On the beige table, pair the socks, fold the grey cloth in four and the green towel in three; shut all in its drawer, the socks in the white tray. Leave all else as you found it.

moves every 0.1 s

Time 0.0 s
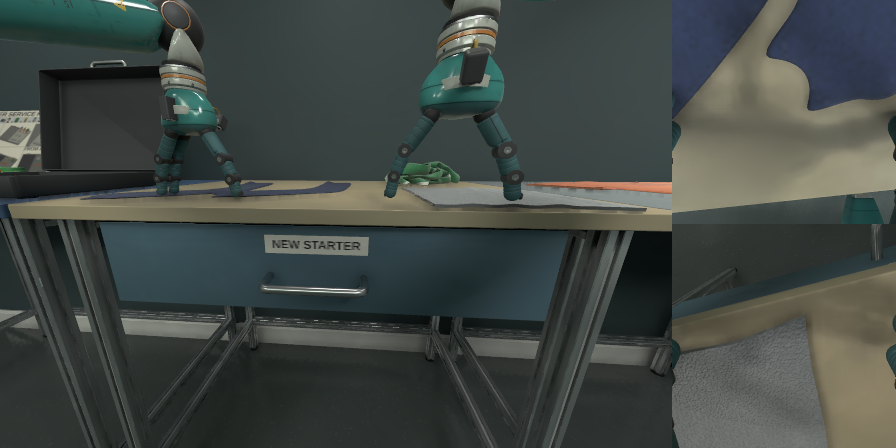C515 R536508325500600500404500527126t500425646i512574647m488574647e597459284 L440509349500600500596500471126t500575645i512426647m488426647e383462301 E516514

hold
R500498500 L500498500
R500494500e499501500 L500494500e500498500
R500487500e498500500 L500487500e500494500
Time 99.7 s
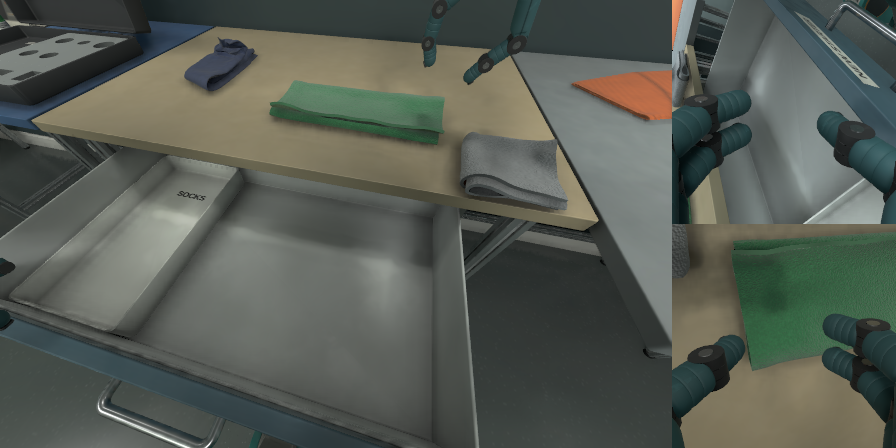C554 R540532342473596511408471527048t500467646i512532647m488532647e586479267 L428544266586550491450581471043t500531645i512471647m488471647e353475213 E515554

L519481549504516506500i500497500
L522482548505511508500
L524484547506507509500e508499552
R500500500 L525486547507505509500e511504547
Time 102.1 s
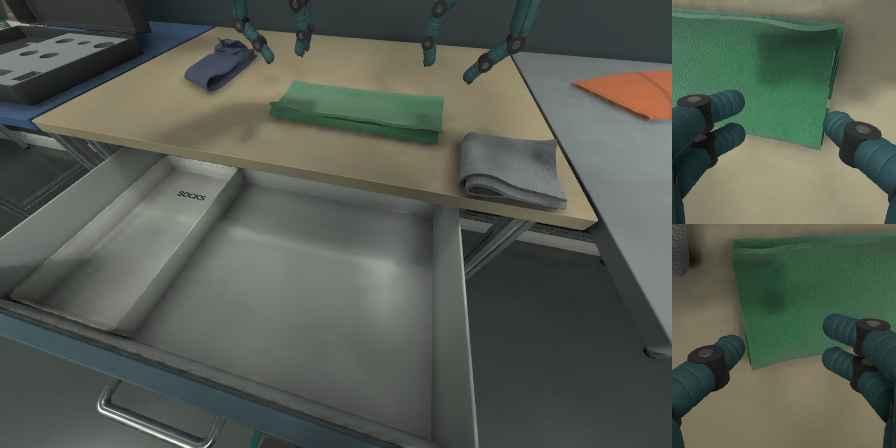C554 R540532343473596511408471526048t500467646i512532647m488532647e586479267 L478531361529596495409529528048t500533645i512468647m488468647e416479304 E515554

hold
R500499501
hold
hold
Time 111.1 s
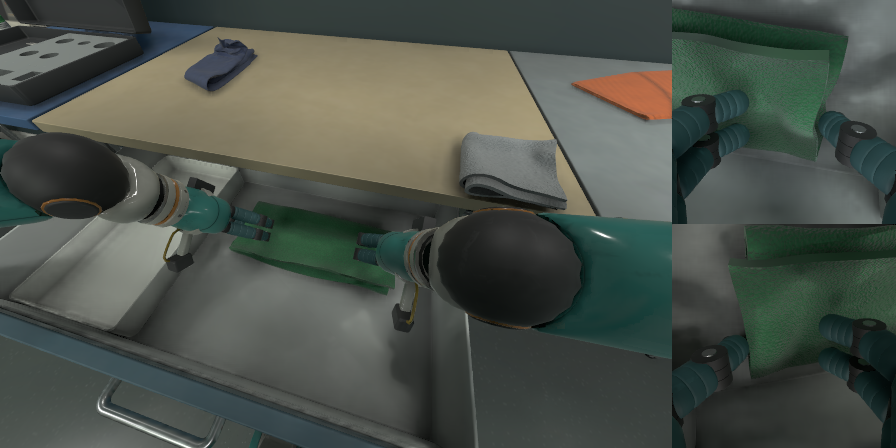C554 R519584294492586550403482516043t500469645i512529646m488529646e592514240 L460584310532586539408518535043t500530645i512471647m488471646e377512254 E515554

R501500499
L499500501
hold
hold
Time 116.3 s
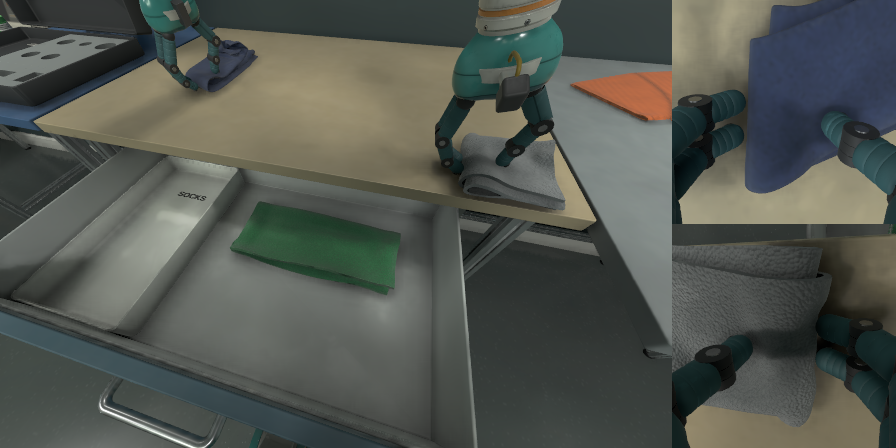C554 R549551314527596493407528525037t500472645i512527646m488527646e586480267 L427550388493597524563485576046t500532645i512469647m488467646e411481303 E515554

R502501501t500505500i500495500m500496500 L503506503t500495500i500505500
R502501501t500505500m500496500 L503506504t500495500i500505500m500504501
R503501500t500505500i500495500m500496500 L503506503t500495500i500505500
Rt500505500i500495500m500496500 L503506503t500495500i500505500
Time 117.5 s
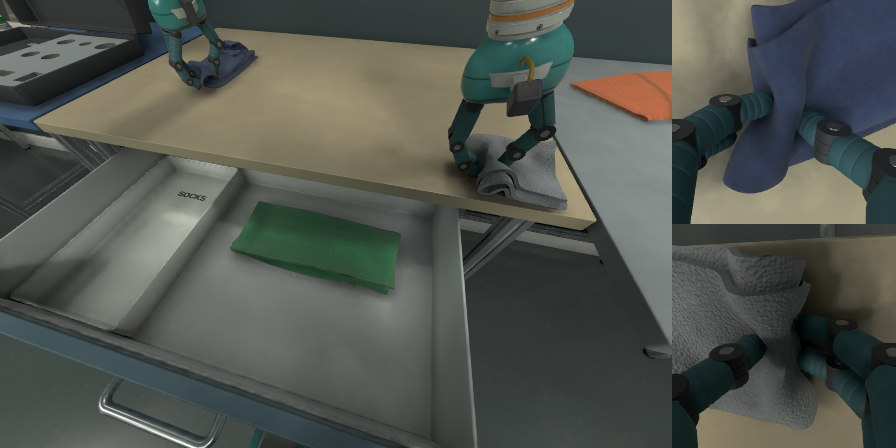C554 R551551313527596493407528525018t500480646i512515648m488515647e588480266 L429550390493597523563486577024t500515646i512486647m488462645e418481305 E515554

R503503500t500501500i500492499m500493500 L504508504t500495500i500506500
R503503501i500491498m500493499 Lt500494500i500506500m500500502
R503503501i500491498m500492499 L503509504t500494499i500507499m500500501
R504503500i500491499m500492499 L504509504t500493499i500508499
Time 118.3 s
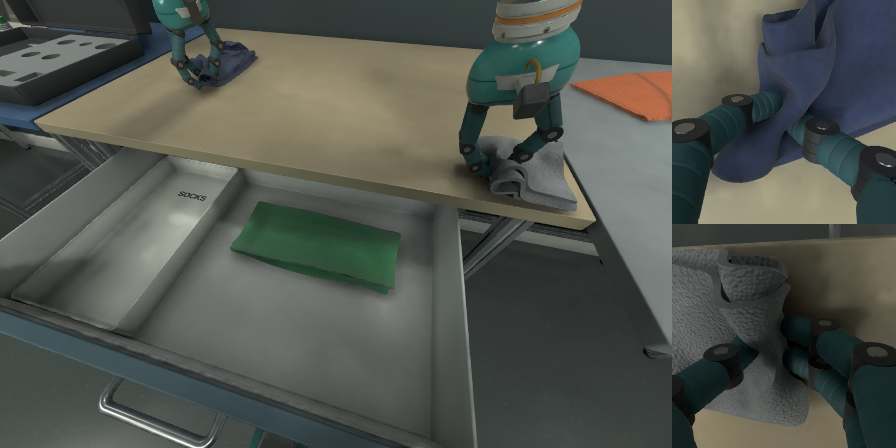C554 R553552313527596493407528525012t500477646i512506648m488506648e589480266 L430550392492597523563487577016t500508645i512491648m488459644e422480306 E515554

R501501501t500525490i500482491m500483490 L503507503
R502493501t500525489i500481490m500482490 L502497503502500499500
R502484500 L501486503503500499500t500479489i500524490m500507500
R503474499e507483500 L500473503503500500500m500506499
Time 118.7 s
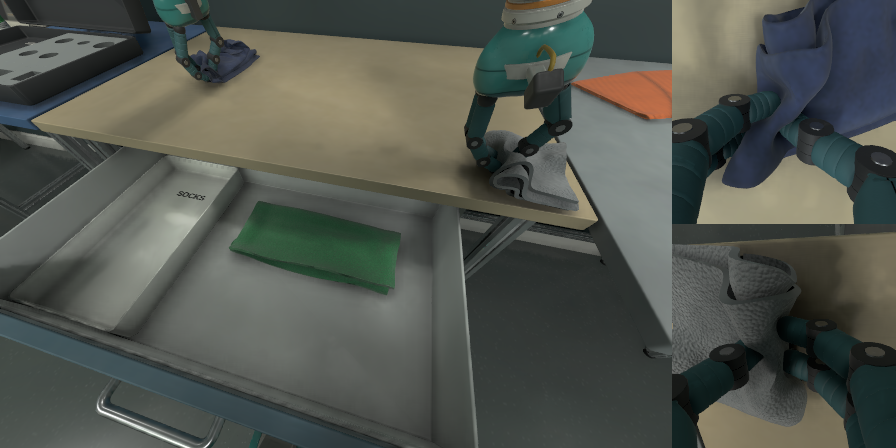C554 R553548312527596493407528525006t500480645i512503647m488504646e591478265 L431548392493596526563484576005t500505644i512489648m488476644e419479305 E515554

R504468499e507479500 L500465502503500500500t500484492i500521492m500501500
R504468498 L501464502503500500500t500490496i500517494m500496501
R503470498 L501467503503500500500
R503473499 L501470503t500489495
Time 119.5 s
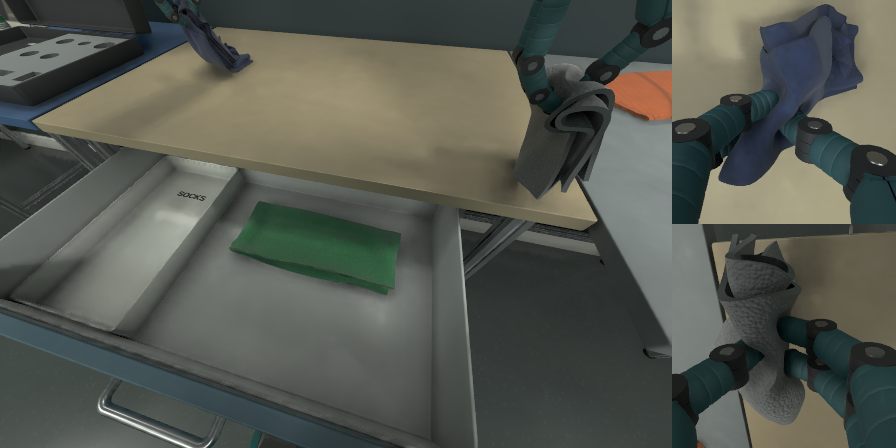C554 R556528311527596493407527525006t500480645i512503646m488504646e595467264 L431526394493595531563480575007t500505646i512489649m488472645e411470305 E515554

hold
Lt500488494
hold
L500502500
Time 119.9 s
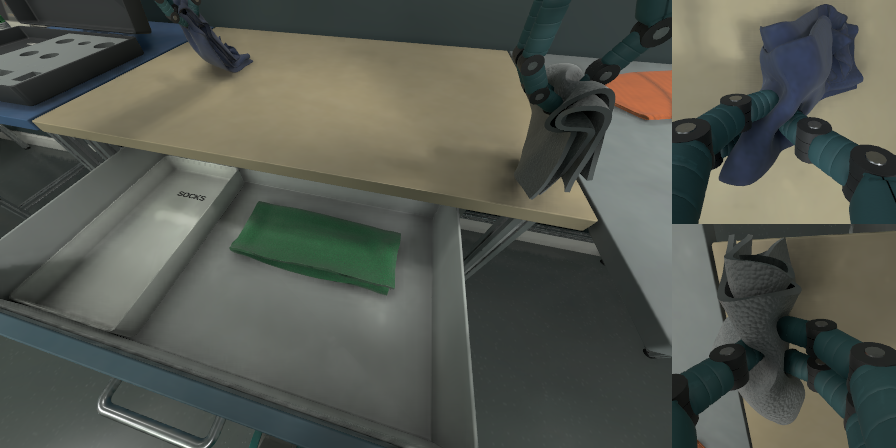C554 R556528311527596493407528525006t500480645i512503646m488504646e595467264 L431526394493595531563480575007t500505646i512489650m488473645e411470305 E515554

R499502500
hold
hold
hold
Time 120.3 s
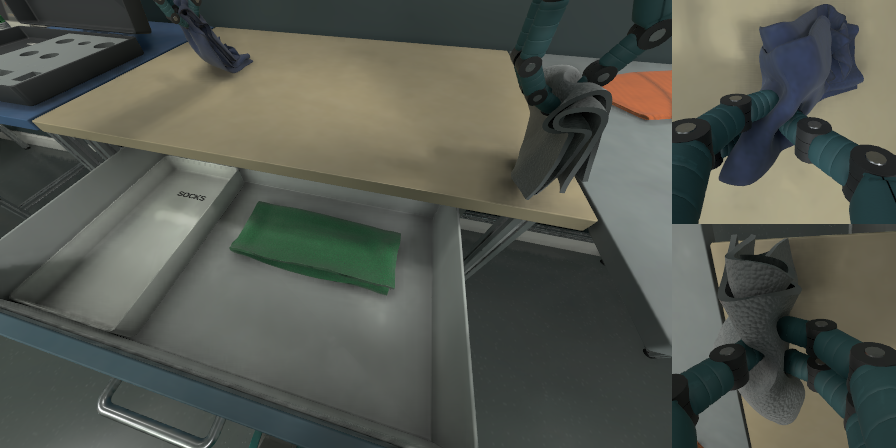C554 R556529311527596493407528525006t500480645i512503646m488504646e595467264 L431526394493595531563480575007t500505646i512489650m488473645e411470305 E515554

hold
hold
R497500495500500502500 L497498487499500499500
R493499490501500504500 L494495473499499498500
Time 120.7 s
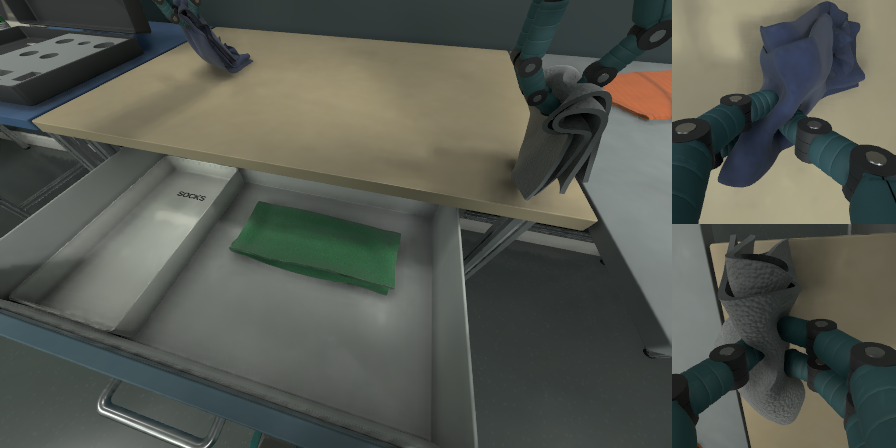C554 R555529311525596493407526525006t500481645i512503646m488504646e595467264 L431526392493595531563480575007t500505646i512489650m488473645e408470304 E515554

R489497485502500506500 L490491461498499498500t500487494i500519493m500502500
R486497482502500507500 L490489454497500498500t500484492i500521491m500504499
R486498481501500508500 L489488451496500497500t500482491i500523490m500506499
R485498480501500508500 L489488450496499497500t500480489i500525489m500507498
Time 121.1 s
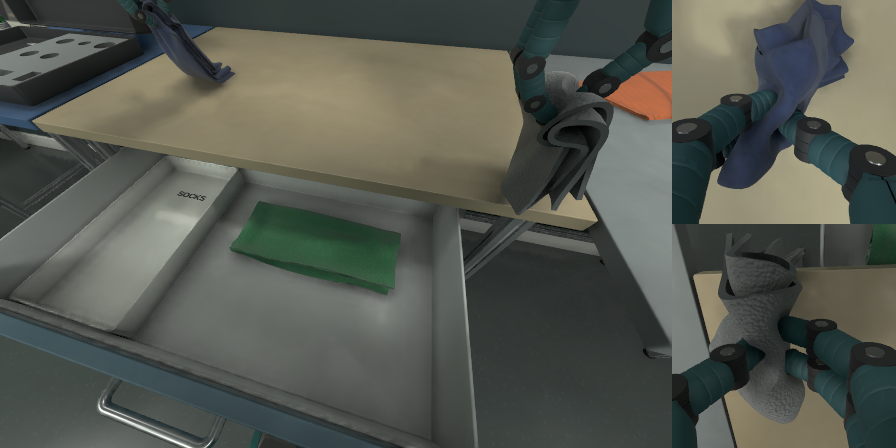C554 R549527304516599496405516526006t500481645i512504647m488504646e600469261 L427521373496596528561480576005t500504646i512489650m488475645e389467294 E515554

R485497481502500508500 L489488450496499497500t500478488i500527488m500508498
R485497481502500509500 L489488449496499497500t500476486i500529487m500509498
R486497480501500509500 L489487449496499497500
R486497480501500508500 L489487450496500497500t500476486i500529486
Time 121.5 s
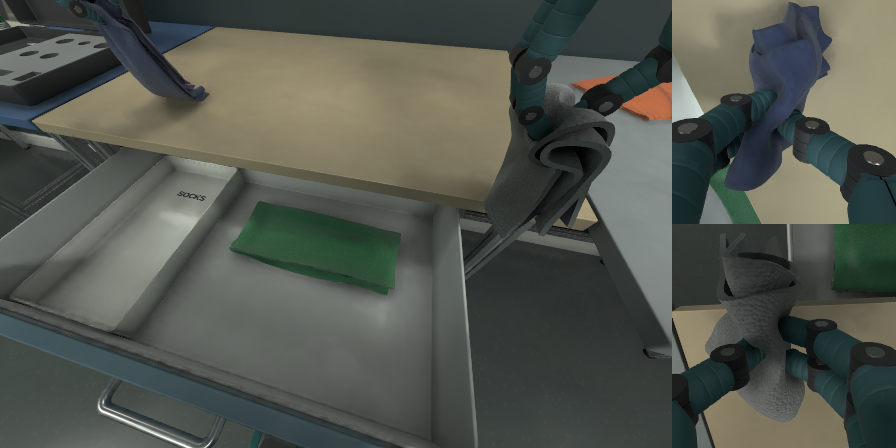C554 R543526295503600499403503526005t500481645i512504647m488504646e604471256 L422516352499597524559481578003t500504646i512489650m488478644e374460280 E515554

R485497481502500508500 L489488450496500497500m500507498
R485499480502500508500 L489490450496499497500
R484506474502500509500 L489498451496499498500
R483516469502500510500e512515484 L490508456495499498500
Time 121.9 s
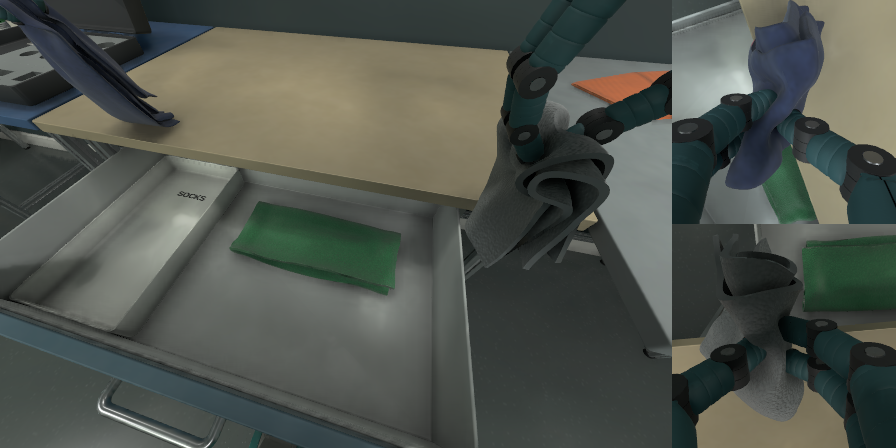C554 R535526286491600503404491526005t500481645i512504647m488504647e608474252 L417513330502598519558483580003t500504646i512489650m488478644e364446264 E515554

R485527466502500509500 L494523471495500498500
R488535466502500508500 L497535486495500500500t500478487i500527487m500505498
R489539467501500507500 L499542495495500500500t500484492i500523491m500501500
R490540467501500506500t500521491 L499544499496500501500t500487494i500520492m500498501
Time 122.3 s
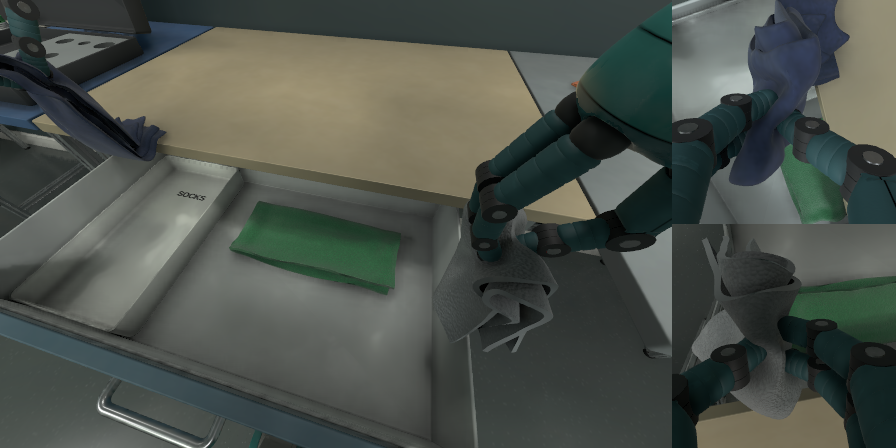C554 R529540271479598506406478526005t500482644i512504647m488504647e612485243 L415526321503599512557488581004t500504646i512488650m488477645e363447262 E515554

R489540469501500506500 L499545499496500501500
R488540472501500505500 L499545496496500501500t500486493i500521491m500501500
R486538479501499503500 L497543491496500501500i500520492m500501500
R485534488 L496540486495500502500
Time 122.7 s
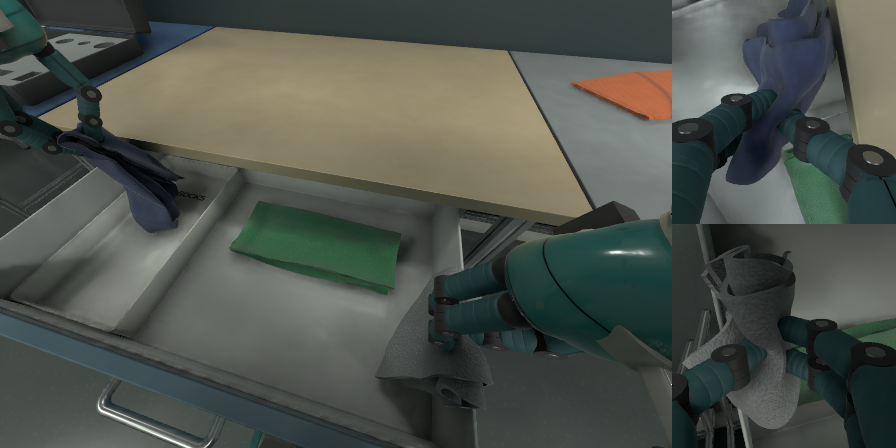C554 R524557259473596507407472525005t500482644i512504647m488504647e611499234 L414546319502600505557495582005t500504646i512488651m488475646e364460267 E515554

R483530496500500499500 L495536482494500502500
R482527501500500498500 L494534479494500502500
R481525504499500497500 L494532478495500502500
R482523505499500495500 L494530478495500501500t500487494
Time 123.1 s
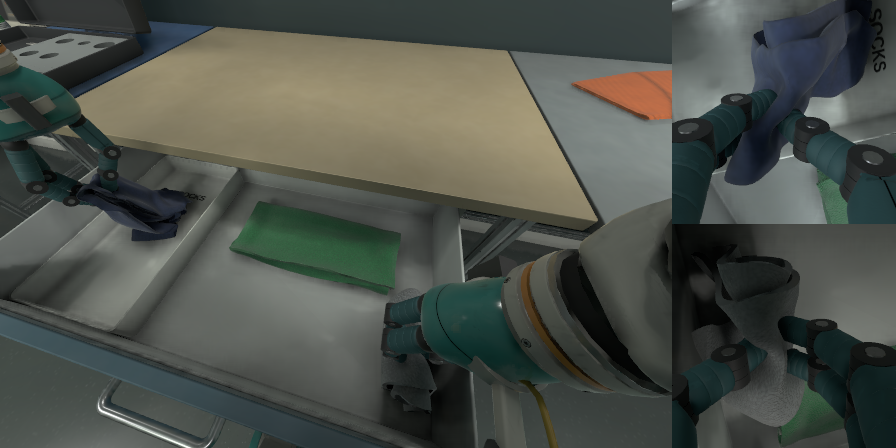C554 R516569259475597506407475525005t500482644i512504647m488504647e602508236 L412561310499600497558503582005t500504646i512488651m488475646e364467267 E515554

R483519505499500494500 L494526479495500501500
R484516504499500494500 L494523481496500501500
R485515504498500494500 L496521482496500501500
R485514504498500493500 L496521482496500501500
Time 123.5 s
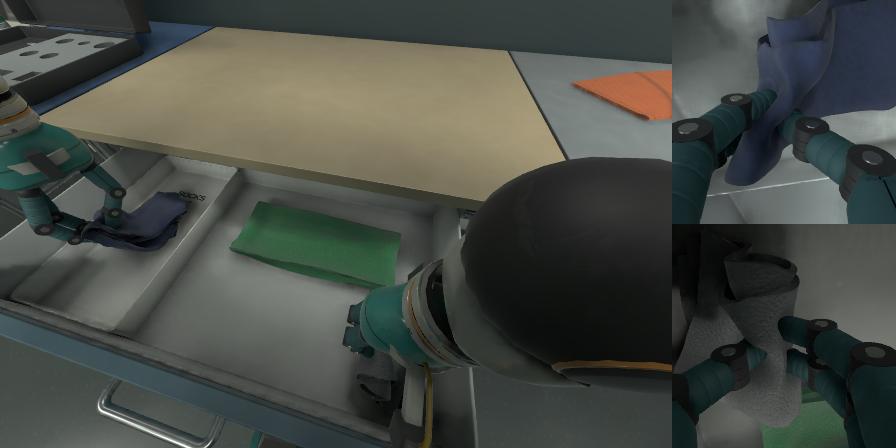C554 R509577261484599504405484525005t500482645i512504647m488504647e591514242 L410572302498599490557510581005t500504646i512488651m488475646e364473265 E515554

R485513505498500492500 L495521482497500501500
R484513505498500492500 L495520483497500501500
R485513504498500492500 L495519483497500501500
R487511504499500493500i500483491m500484492 L497517486497500501500i500520492
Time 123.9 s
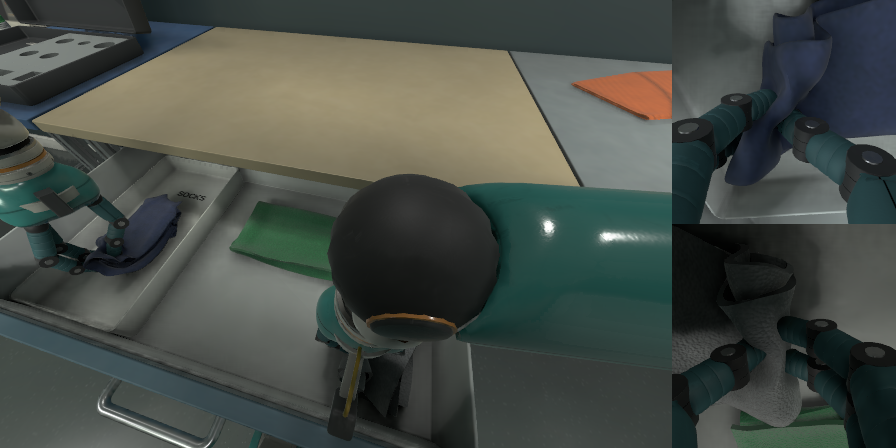C554 R502583263496600500403496526005t500481645i512503647m488504646e578517248 L408581294496599485557515581005t500504646i512488651m488475646e364477264 E515554

R491506503t500514494i500493495m500493495 L498510491t500496496i500511494m500500499
R496502501500500499500t500500499i500511500m500511500 Lt500513499i500495496m500498500
R499500500t500490501i500520500m500521500 L500500499t500522499i500488496m500497501
R498500500t500488501i500520500m500521500 Lt500521500i500483497m500497501
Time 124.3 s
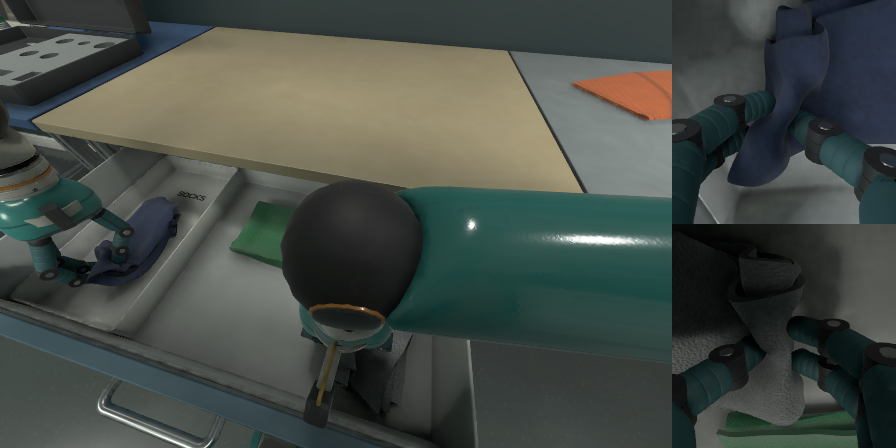C554 R500585263500600500403500526017t500479645i512513646m488514646e573517249 L407583291495599483557516580019t500515646i512485647m488473646e364479263 E515554

Rt500488501i500519500m500518500 Lt500517500i500485499
R498500501t500495500i500510500m500509500 L500500500t500508500i500492500
R498500501t500499500i500504500m500503500 Lt500503500
R498500500 L500500499
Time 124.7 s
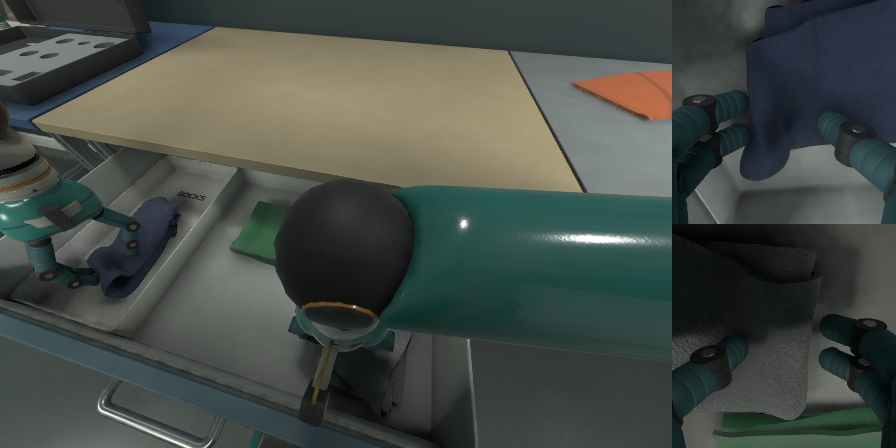C554 R499585264500600500403500526044t500469645i512530647m488530646e572518250 L407583291495599483557516580042t500530646i512471646m488471646e364479263 E515554

R498500500i500499500
hold
R498500501
hold
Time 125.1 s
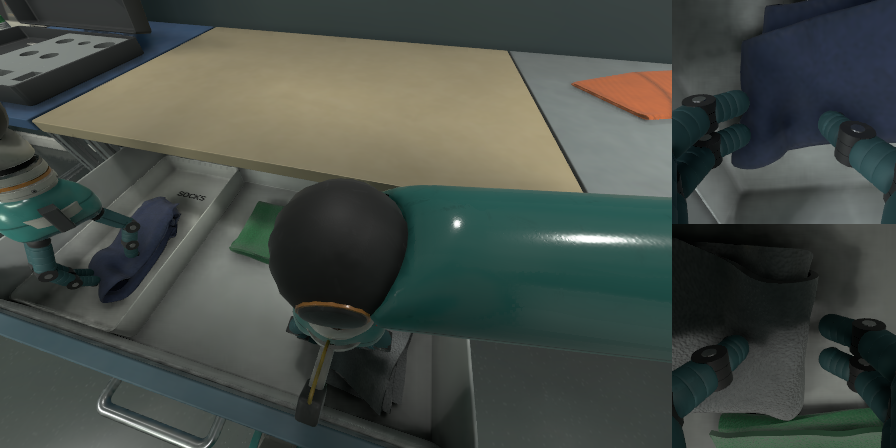C554 R498585264500600500403500526043t500469645i512529647m488530646e572518250 L407583291495599483557516580042t500530646i512471647m488471646e364479263 E515554

L499500500
hold
hold
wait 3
L500499500
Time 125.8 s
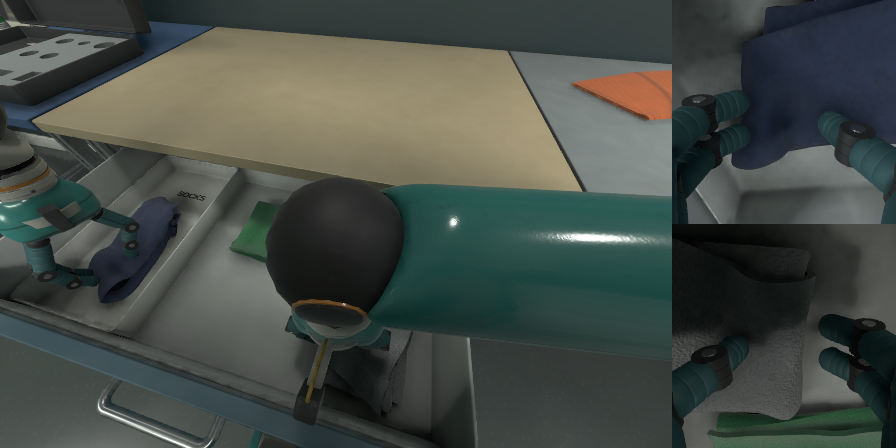C554 R498585264500600500403500526043t500469645i512529647m488530646e571518250 L407583291495599483557516580042t500530646i512471647m488471646e364479263 E515554

R500499500
hold
hold
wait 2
R499491505 L500490499
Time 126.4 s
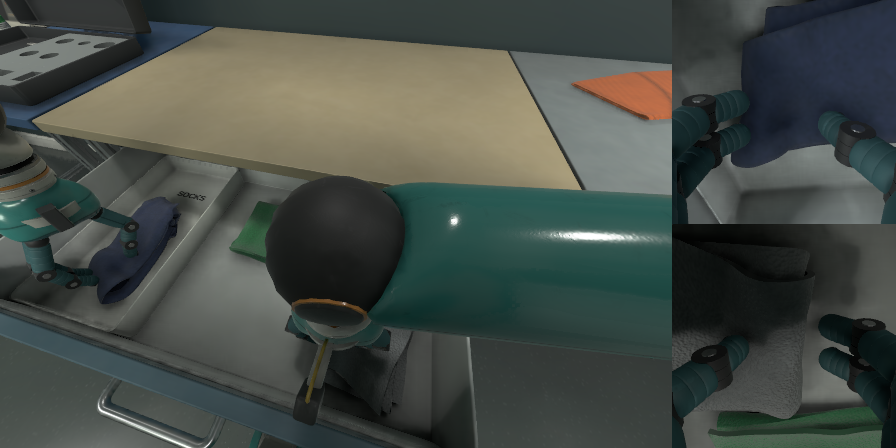C554 R498584264500600500403500526043t500469645i512529647m488530646e571518250 L407583291495599483557516580042t500530646i512471647m488471646e364478263 E515554

R499481510i500501500 L500480498t500496500i500504500m500504500
R501474512 L499473498500498499500t500495500i500505500m500505500
R506472511 L497470496500496497500t500495500i500505500
R516467508 L491465492501490492500t500495500i500505500m500505500
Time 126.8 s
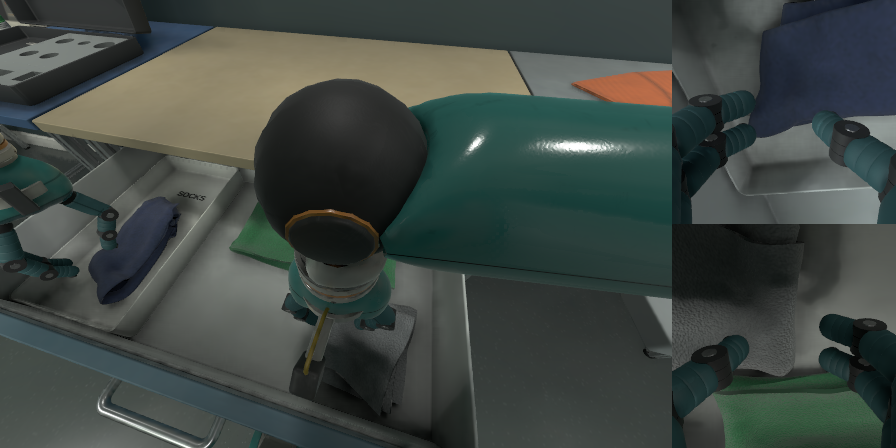C554 R499574269500600500403500526043t500469645i512530647m488530646e573513254 L406572290498599484555515582033t500526646i512475646m488475646e362469261 E515554

R526464505t500499500 L487461488502485488500t500495500i500505500m500505500
R531465503 L485463485502482486500t500495500i500505500m500505500
R532469502 L485469485502481486500t500495500i500505500m500505500
R532474502 L485477487503482487500t500495500i500505500m500505500
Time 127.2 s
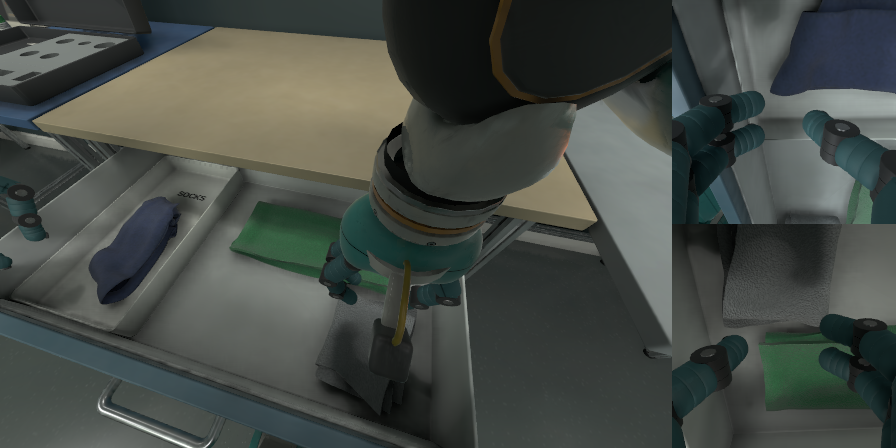C554 R512559270499600500403499526044t500469645i512530647m488530646e585506254 L400557284520597489534504594022t500520646i512481646m488481646e361441253 E515554

R530481502 L487488489503484488500t500495500i500505500m500505500
R528485502 L487494489502485489500t500495500i500505500m500505500
R527487502 L487496489502485489500t500495500i500505500m500505500
R528489502 L488498489502485489500t500495500i500505500m500505500
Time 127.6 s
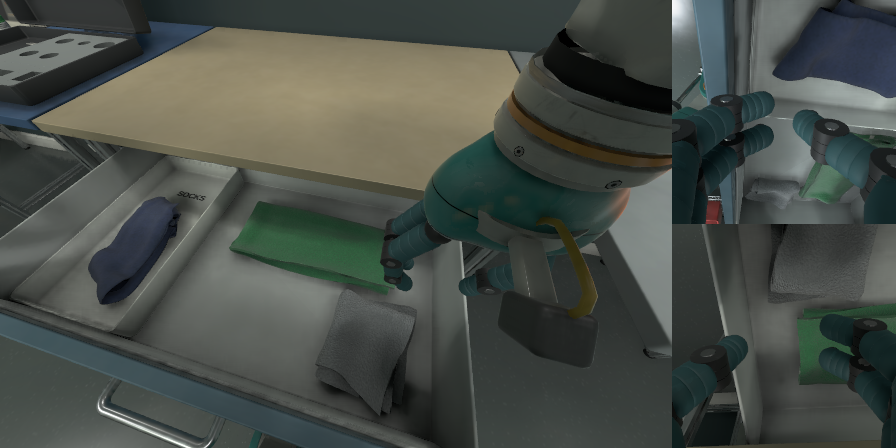C554 R524552271499600500403499526044t500469645i512530647m488530646e596499251 L395553279538593499511496599010t500514646i512487647m488487647e364430250 E515554

R530492502 L488500489502485489500t500495500i500505500m500505500
R531493503 L488501489503485488500t500495500i500505500m500505500
R535491503 L488501487503483487500t500495500i500505500m500505500
R540489503 L486501484503481485500t500498500i500503500m500503500
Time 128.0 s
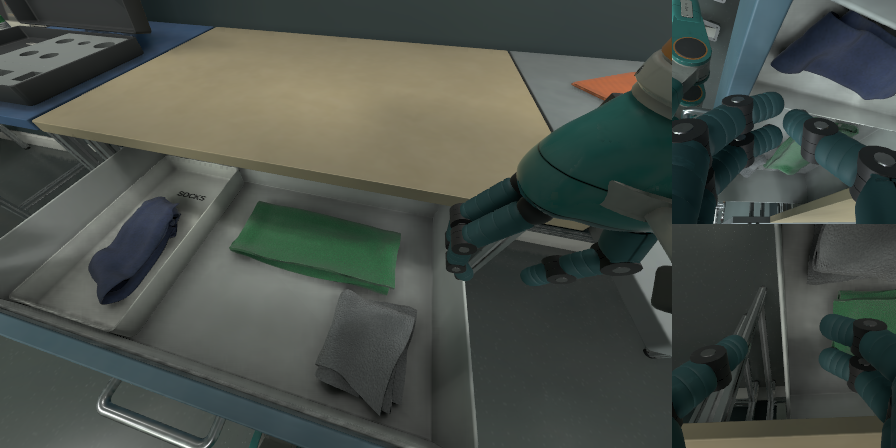C554 R538548272500600500403500526044t500469645i512530647m488530646e608493243 L390553274552585513486494599000t500507646i512492647m488493647e362431246 E515554

R544486503 L483501483504479484500t500491496i500507497m500507497
R547482503 L481501482504476483500t500483491i500513494m500513494
R547479503 L481501482504476483500t500479488i500516492m500516492
R547477503 L483501485504479486500t500486492i500511495m500511495
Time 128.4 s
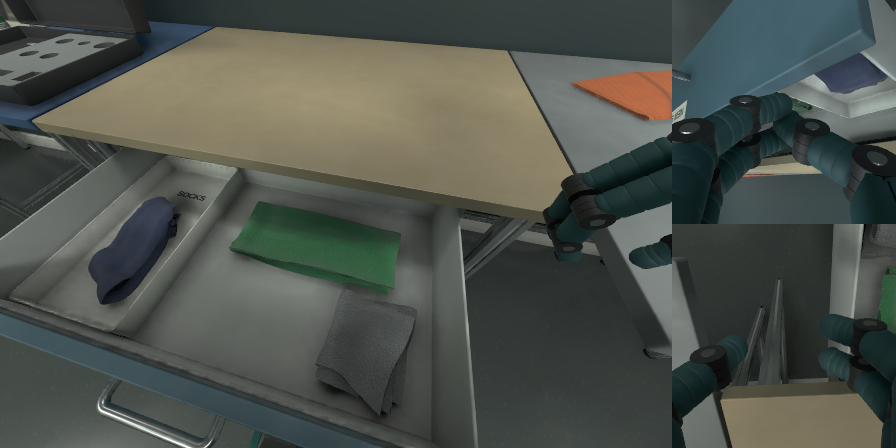C554 R559541273500600500403500526044t500469645i512530647m488530646e621482231 L382553267563569536453497588000t500502643i512497645m488497645e359439247 E515554

R542478503 L488501489503485490500t500493496i500506497m500506497
R535481503 Lt500500499i500501500m500501500
R523487502 L499500499500498498500t500502500i500499500m500499500
R511494501 Li500499500m500499500
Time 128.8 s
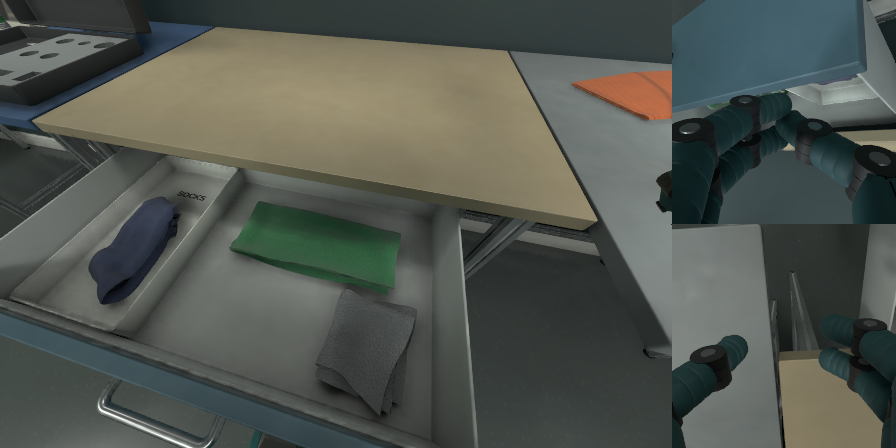C554 R574532274500600500403500525044t500469645i512530647m488530646e627472221 L379553264563562547441500581000t500504644i512496646m488496646e358444248 E515554

hold
Lt500499500
hold
hold
L500506490m500501500
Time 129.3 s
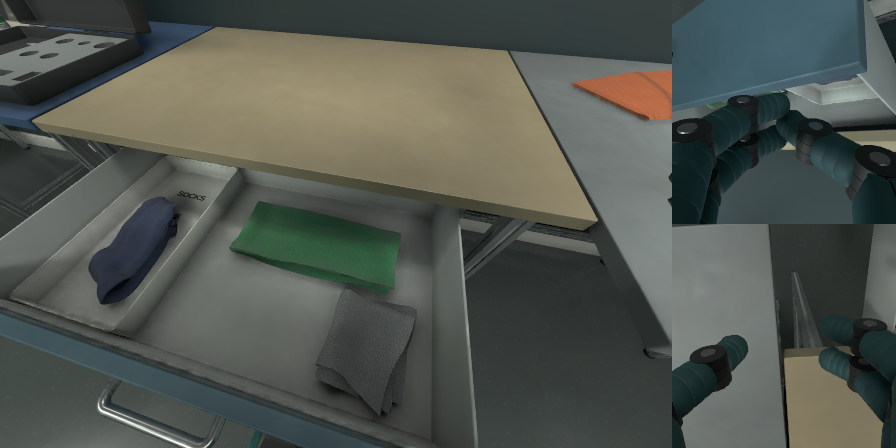C554 R575532274500600500403500526044t500469645i512530647m488530646e627471221 L379553264564561547441500581000t500504644i512495646m488495646e358444248 E515554

L500513480i500501500
L501520476
L502526477t500499500
L504530487
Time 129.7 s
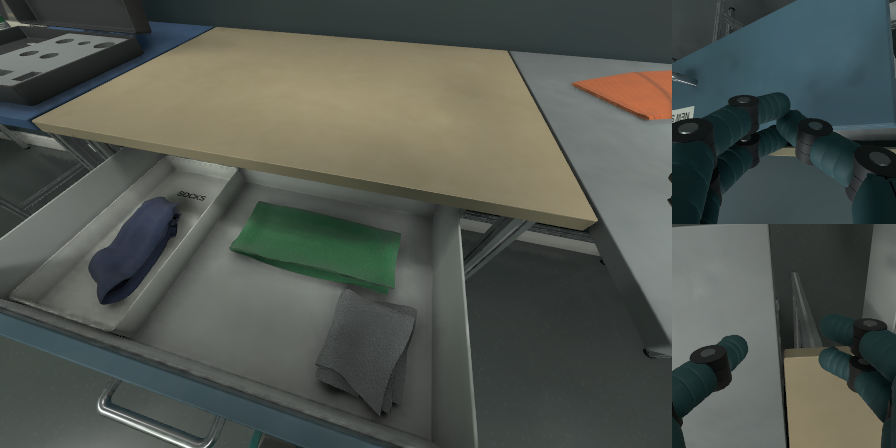C554 R575532274500600500403500526044t500469645i512530647m488530646e627471221 L380563254564561547441500581000t500504644i512495646m488495646e357454249 E515554

L507531499i500501500e501533507
L509531507
L509528511
L508520515
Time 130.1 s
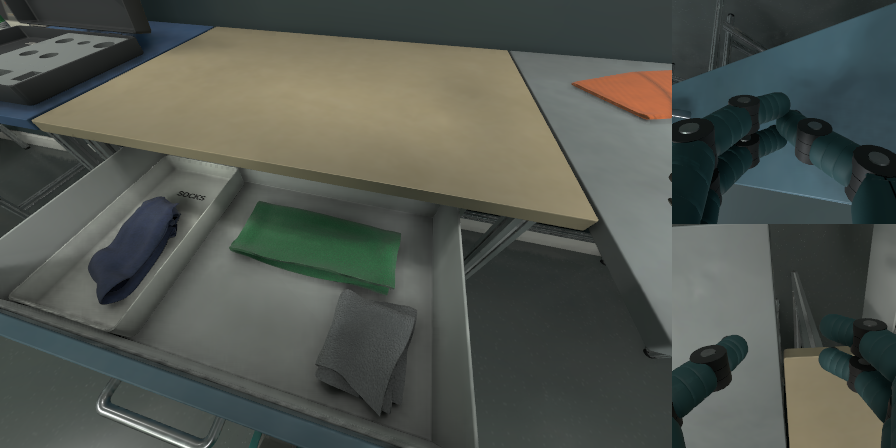C554 R575532274500600500403500526044t500469645i512530647m488530646e627471221 L383575258564561547441500581000t500504644i512495646m488495646e357467252 E515554

L508511520
L507505523
L507501525
L508500529
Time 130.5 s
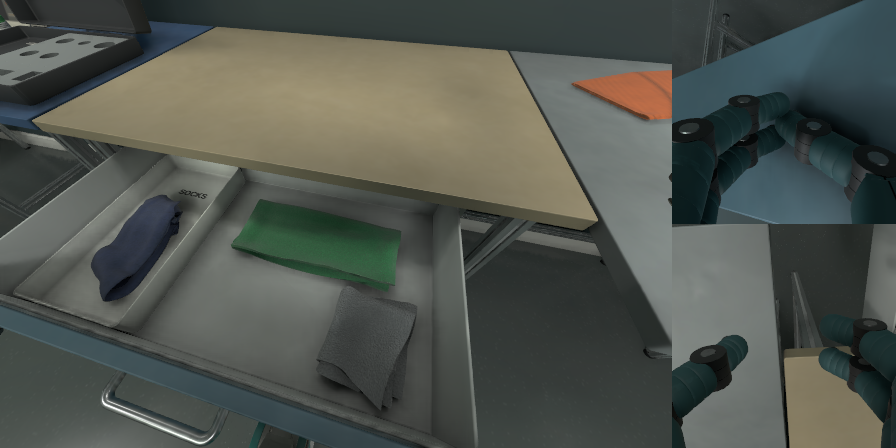C554 R575532274500600500403500526044t500469645i512530647m488530646e627471221 L386577267564562546441500581000t500503644i512495646m488494646e358468254 E515554

L511500539t500497499i500503499m500504499
L512500545
L513499548
L514499550e507498516
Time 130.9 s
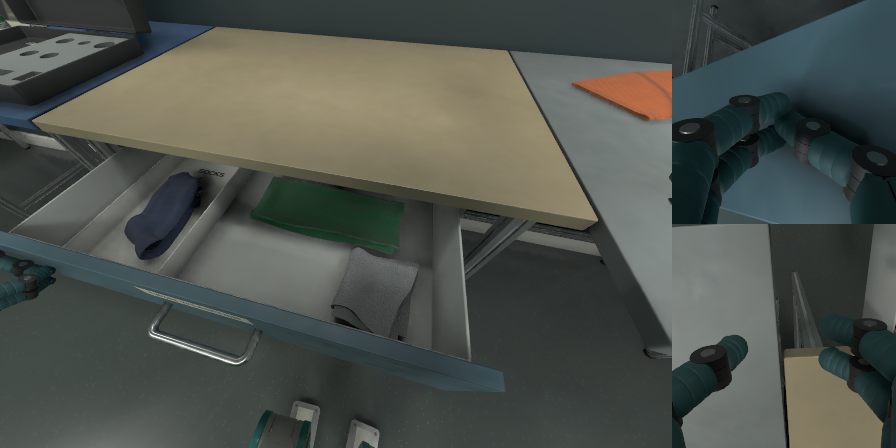C554 R575532274500600500403500526044t500469645i512530647m488530646e627471221 L391577285564562546441500581000t500503644i512496646m488495646e360466258 E515554

L514499551
L514499552
L514499551
L514499550
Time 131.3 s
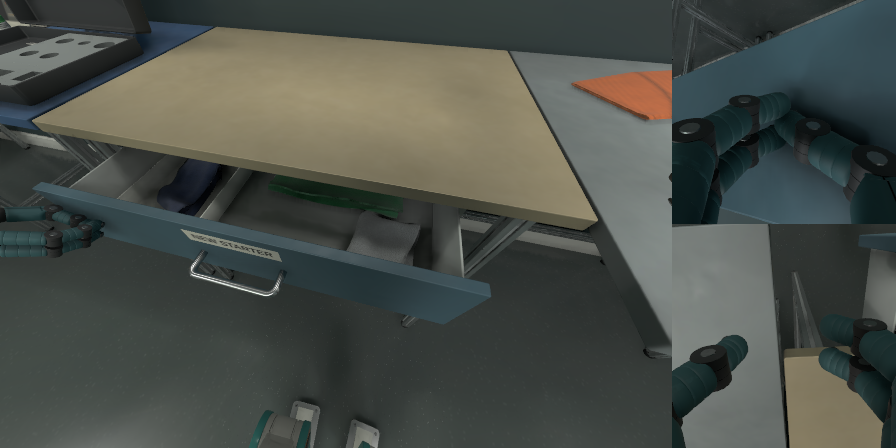C554 R575532274500600500403500526044t500469645i512530647m488530646e627471221 L397577307564562546441500581000t500503644i512496646m488495646e363467264 E515554

L513499548t500500499i500501499m500502499
L511500542t500499500e511506517
L509500534e511506517
L507500526t500497499i500503499m500504499
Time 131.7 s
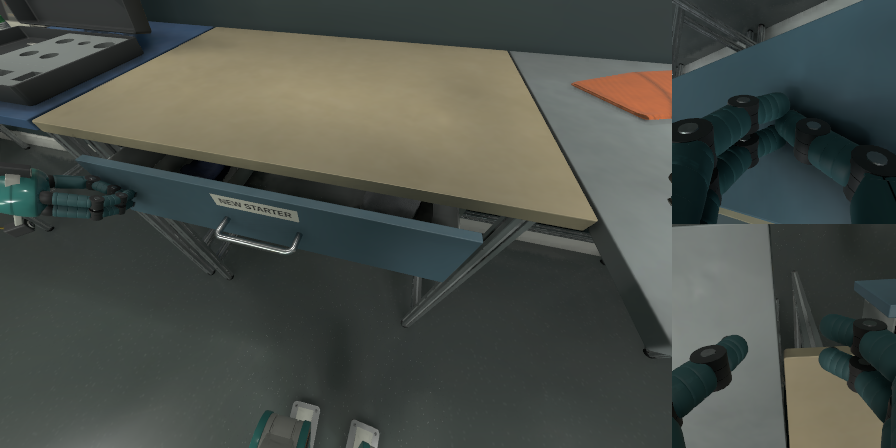C554 R575532274500600500403500526044t500469645i512530647m488530646e627471221 L401577323564562546441500581000t500503645i512495646m488495646e367470271 E515554

L506500520
L505499518
L505500518
L505500519m500504498
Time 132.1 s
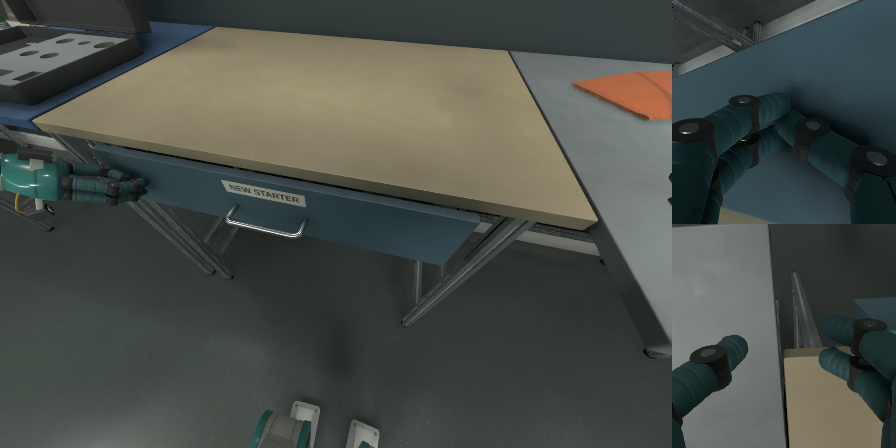C554 R575532274500600500403500526044t500469645i512530647m488530646e627471221 L404577330564562546441500581000t500503644i512496646m488495647e370471275 E515554

L505500518
L503500511
hold
Lt500499500i500501500m500502500
